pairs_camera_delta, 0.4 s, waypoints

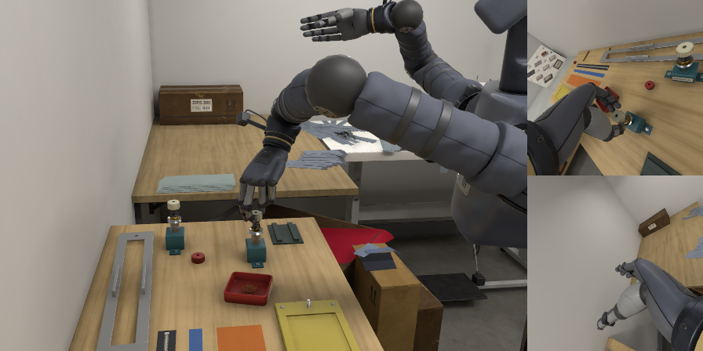R 117 -367 1299, -97 22 -14, -20 -29 94, 96, tips 15 -12 123, 21 106 124, 4 106 125, -13 107 122, -28 104 102. L -16 76 1109, -1 94 33, 51 -28 81, 29, tips 15 -25 125, 24 -68 126, 7 -69 125, -10 -40 66, -22 -39 59. Base. Camera 545, 1 -94 -33

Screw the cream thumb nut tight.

R: position x=+0 y=+0 z=+0 rotation rx=+0.0 ry=-0.1 rz=+0.0 | L: position x=+1 y=+0 z=+0 rotation rx=+0.2 ry=-26.0 rz=-9.0 grip=+1 thumb thumb_x=+0 thumb_y=+0 thumb_z=+0 index index_x=+0 index_y=+0 index_z=+0 middle middle_x=+0 middle_y=+1 middle_z=+1 ring ring_x=+0 ring_y=+1 ring_z=+0 little little_x=+0 little_y=+0 little_z=+0 | base forward=+0 left=+0 turn_left=+0.0
